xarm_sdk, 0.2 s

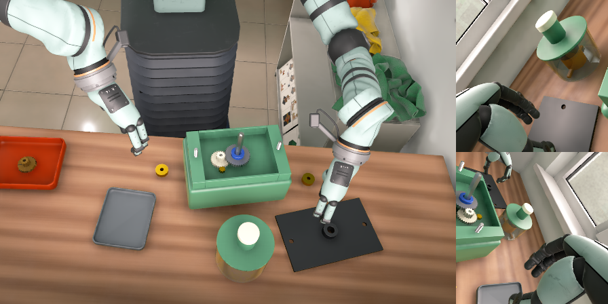R 540 -114 195, 0 1 -100, 84 54 1, 34, tips 13 16 105, 18 63 105, 3 63 105. L 651 239 92, 0 0 -100, -92 39 0, 34, tips 13 -16 105, 18 -62 105, 4 -64 105. Base. Camera 957 -41 791, -53 13 -84, 12 99 8
right.set_servo_cartesian([540.5, -113.8, 194.8, 179.6, -0.2, 122.7])
right.set_gripper_position(362)
right.move_thumb(13.0, 15.9, 104.9)
right.move_index(18.2, 62.9, 105.4)
right.move_middle(3.3, 62.7, 105.2)
left.set_servo_cartesian([651.0, 238.8, 91.8, -180.0, 0.0, -113.2])
left.set_gripper_position(358)
left.move_thumb(12.8, -16.2, 104.6)
left.move_index(17.7, -61.6, 105.2)
left.move_middle(3.6, -64.0, 104.9)
base.move(0.0, 0.0, 0.0)

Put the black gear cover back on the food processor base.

right.set_gripper_position(363)
right.move_thumb(13.2, 15.6, 104.9)
right.move_index(18.2, 63.0, 105.4)
right.move_middle(3.4, 62.4, 105.2)
left.set_servo_cartesian([672.3, 265.5, 64.2, -179.9, 0.1, -112.9])
left.set_gripper_position(364)
left.move_thumb(12.8, -15.3, 104.6)
left.move_index(17.7, -62.5, 105.2)
left.move_middle(3.5, -63.4, 104.7)
base.move(0.0, -0.1, 0.0)
